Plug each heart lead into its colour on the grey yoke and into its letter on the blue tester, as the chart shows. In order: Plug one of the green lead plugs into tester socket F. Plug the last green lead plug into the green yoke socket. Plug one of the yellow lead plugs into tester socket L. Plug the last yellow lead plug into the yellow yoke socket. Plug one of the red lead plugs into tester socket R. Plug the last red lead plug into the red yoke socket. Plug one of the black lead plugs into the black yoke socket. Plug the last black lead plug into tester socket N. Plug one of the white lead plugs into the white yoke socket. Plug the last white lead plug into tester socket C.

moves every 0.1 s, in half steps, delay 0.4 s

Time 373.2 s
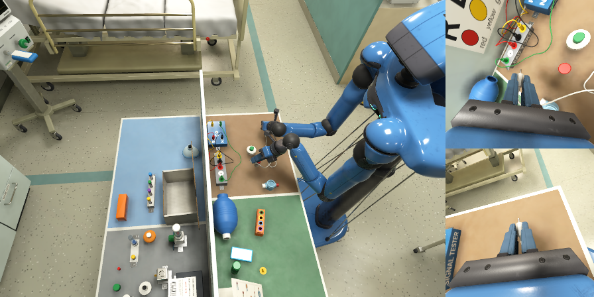C556 R578819508484568571599514509013e662798485 L554794426437578499571558539013e639798387

R488402530485520543500 L519446493452510515500
R467406520482520546500 L498456494451516502500
R447412502478520548500 L478470498454520493500
R427432479473518545500 L454488499459524484500
R414454461465514542500 L436502502463528478500
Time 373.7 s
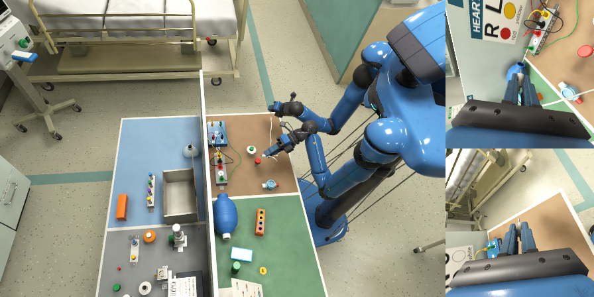C556 R582791513464569562585552491013e667798487 L565776423420552470551585514013e642798389

R407480451459512533500 L424512504465532477500
R403500450457510526500 L416516505468534478500
R401510458459508521500 L414518506470534478500
R401516466461508516500 L414518506471536477500
R397518474462508513500 L414522506470538480500
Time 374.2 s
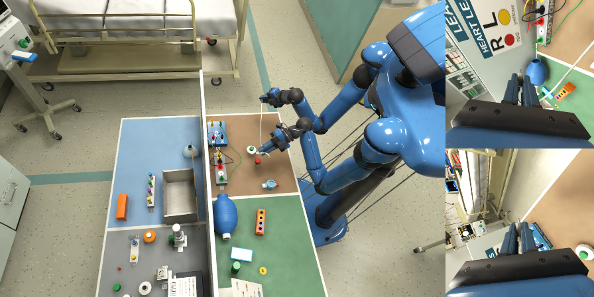C556 R564773509445566552553575461013e649795485 L554772423419549468558575468013e637798394

R395520479462510513500 L416528505471538481500
R398526482462512513500 L424538504471538481500
R402534481461512511500 L435548504472540479500
R413550481458512508500 L450562505472540479500
R424566483455514507500 L465578503472538479500
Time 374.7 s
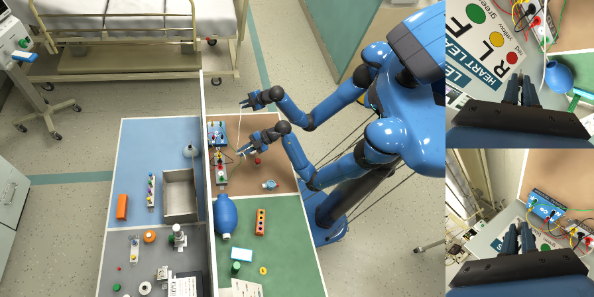C556 R536776500438572531536561430013e632789485 L531777425421558479553548430013e626795399

R448586488457516504500 L482586503475536480500
R472598494457516500500 L496588501479534480500
R492602497461514498500 L503580501483528483500
R504596499467512498500 L504568500486522486500
R503576501478510498500 L500550500490514491500
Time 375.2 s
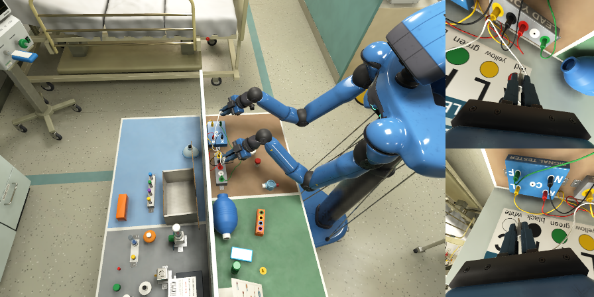C556 R513787495435575513522535409013e621782488 L516792425427568489532519407013e619793398

R498554501487506499500 L496534500496506495500
R496534500 L494522500499502498500
R496520500 L496514500
R497510499 L497506499
hold
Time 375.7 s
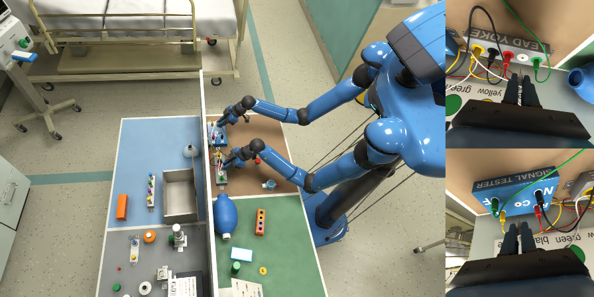C556 R509813494436577496509502400013e624785491 L515813426436577494509500400013e621794395

R500500500 L500500500
hold
hold
hold
hold
R502510499 L502510499
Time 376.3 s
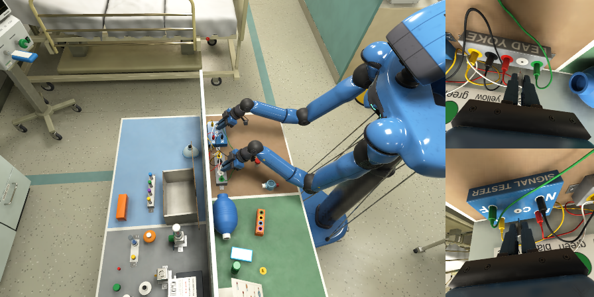C556 R508817494436577495508500400013e624785491 L514816426436577494509500400013e620794395

R502520499499500498500 L501520497
R502520499 L499522498
R500514500 L500518500
R500514500 L502516499
R502514499 L502512499
R502508499 L500506500
L500504500
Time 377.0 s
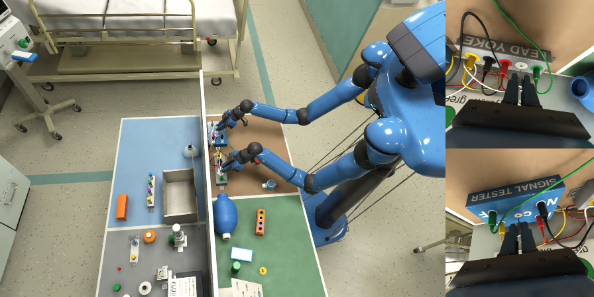C556 R508820494437577495508500400013e624785491 L514820425436577494509500400013e621795395

hold
hold
R502510499 L500508500499500498500
R502516499500500496500 L500516500
R502522499 L500520500500500496500
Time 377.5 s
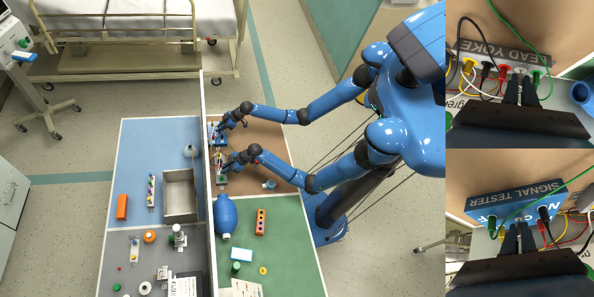C556 R508823494436577495508500400013e625785491 L514822425436577494509500400013e622795394

R502524499 L502520499
R502528499500498494500 L502524499
R502532499 L502528499500500494500
hold
R502526499 L502526499
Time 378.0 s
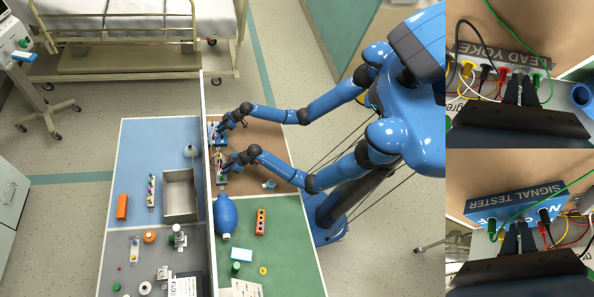C556 R508824494436577495508500400013e624785491 L514824425436577494509500400013e622795394

hold
hold
R502518499 L500518500
R500512500500500494500 L500510500500500496500
R500504500499500498500 L500504500499500498500
R500498500 L500498500
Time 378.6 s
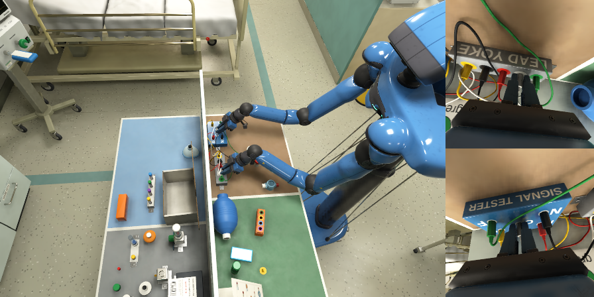C556 R508825494436576495509500400013e624785491 L514825425436576494509500400013e622795394

R500496500 L500496500
L500496500500500500500
hold
hold
R500496500500500500519 L500496500501500502519
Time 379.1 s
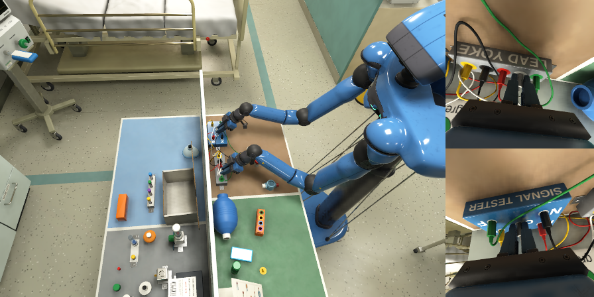C556 R508825494436577494509500400013e625785491 L514825425436577494509500400013e622795394

hold
hold
hold
hold
R502502499
R508492499 L506496500
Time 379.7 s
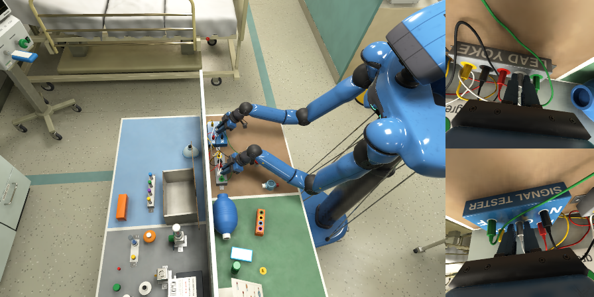C556 R507825494437577494509500400027e624785491 L514825425436577494509500400013e622795394

R518476502 L513486499
R532460505 L518474502
R545446506501502502500 L525466503
R557440508 L531460503500502500500
R569442511502504499500 L538456502500504500500
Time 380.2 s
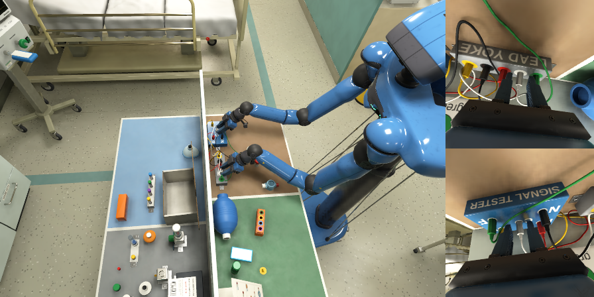C556 R509823494437577494509500400032e625785491 L515823425436577494509500400032e623795394

R577446515502506499500 L542454503502506499500
R583454514502508499500 L546454501504510499500
R588464515503508497500 L549456500505512496500
R592470515504506494500 L549456500505512496500
R590474516502506495500 L545462499505512496500
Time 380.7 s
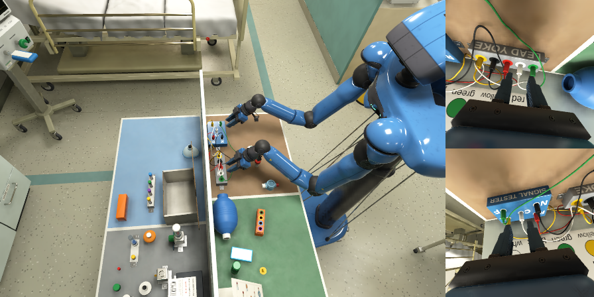C556 R524808496436577497506501400032e635790491 L523813426436576496507501400032e626796393

R583476514502508495500 L539468500504510494500
R572482512501506493500 L532474500504508494500
R558486509501504493500 L526478500502508495500
R537492507 L519486499
R516498502501502497500
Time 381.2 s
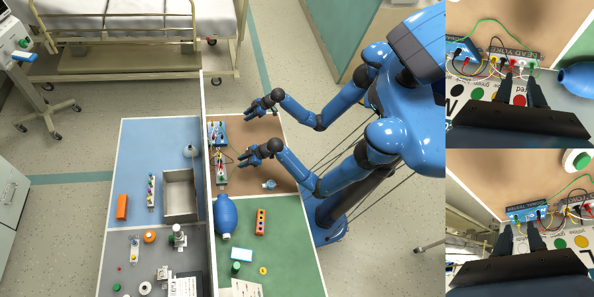C556 R548799500438578503500503400032e650796490 L536801426438578507496505400032e632797390

hold
hold
hold
hold
hold
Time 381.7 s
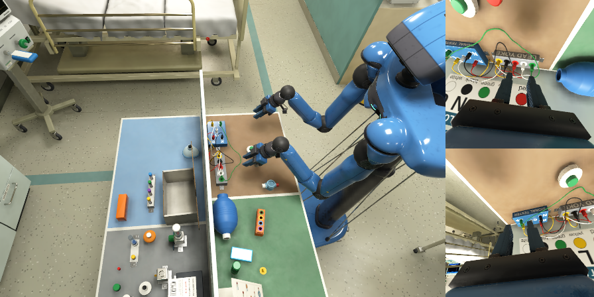C556 R559796502441581506497505400032e657797490 L542797426441580510492507401032e633797390

hold
hold
hold
hold
hold
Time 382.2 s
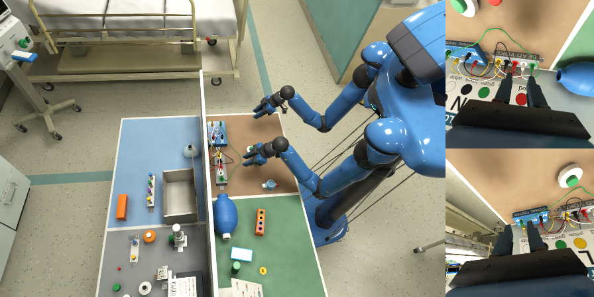C556 R559796502441581506497505400032e657797490 L541797426441580510492507401032e633797390

hold
hold
hold
hold
hold
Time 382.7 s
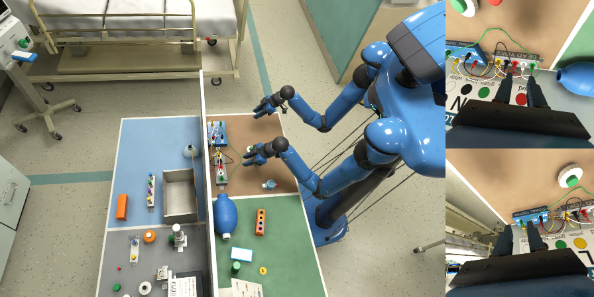C556 R559796502441581506497505400032e657797490 L541797426441580510492507401032e633797390

done
